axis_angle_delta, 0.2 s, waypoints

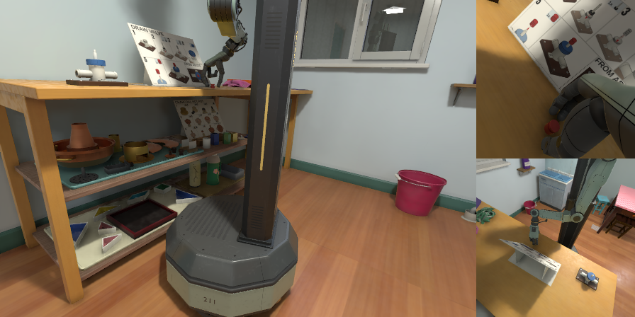R 231 -338 823, 0 0 -100, 100 9 0, 41, tips 19 26 149, 30 86 150, 8 86 150, -14 48 80. Base. Camera -214 868 836, 22 -92 -31, -97 -25 5

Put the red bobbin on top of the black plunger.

position: 0.0 0.0 0.0; rotation: -0.44 0.69 -0.57 0.1; gripper: 3.8; thumb: 0.0 0.2 0.0; index: 0.0 -0.3 0.0; middle: 0.0 -0.2 0.0; ring: 0.0 0.0 0.0
base: 0.0 0.0 0.0
